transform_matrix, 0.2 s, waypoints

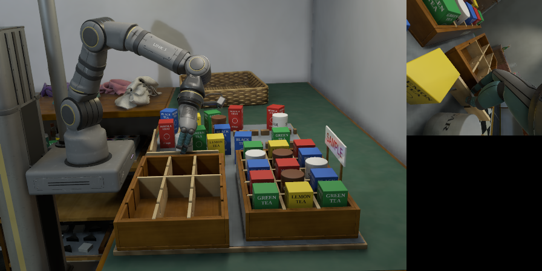R 393 -292 61, -27 -1 -96, -4 -100 2, 0, tips 13 31 104, 13 47 106, 6 37 60. Base. Camera 480 -1247 415, -3 95 -31, 100 2 -4
matrix: 0.961 -0.043 -0.273 0.393 -0.047 -0.999 -0.007 -0.292 -0.272 0.020 -0.962 0.061; gripper: 0.000; thumb: 0.013 0.031 0.104; index: 0.013 0.047 0.106; middle: 0.006 0.037 0.060
base: 0.000 0.000 0.000

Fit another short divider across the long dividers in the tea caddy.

matrix: 0.961 -0.044 -0.273 0.393 -0.047 -0.999 -0.007 -0.296 -0.272 0.020 -0.962 0.093; thumb: 0.013 0.033 0.104; index: 0.014 0.044 0.106
